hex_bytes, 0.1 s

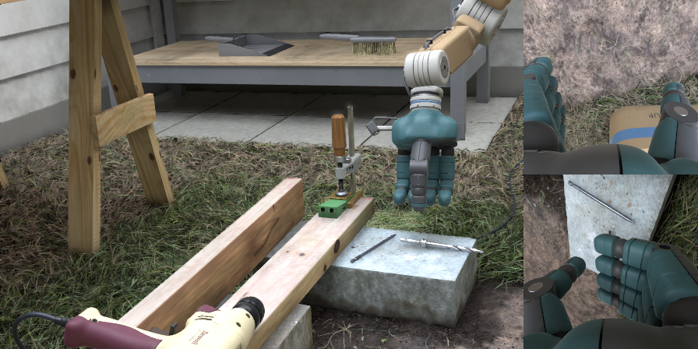R 271 524 1385, -14 89 -44, 27 46 85, 17, tips 0 -53 180, 43 -10 166, 14 -10 166, -14 -10 166, -43 -10 166. L 722 460 1036, 0 100 0, -75 0 67, 156, tips 0 97 180, 43 -93 183, 14 -93 183, -14 -93 183, -43 -93 183. Camera 694, -2 31 95, 100 8 0

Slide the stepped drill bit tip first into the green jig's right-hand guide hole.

7F882F8927FE829853E34800800800800800800800800800800800800800800800800800800800800800000800800800800800800800800800800800800800800800
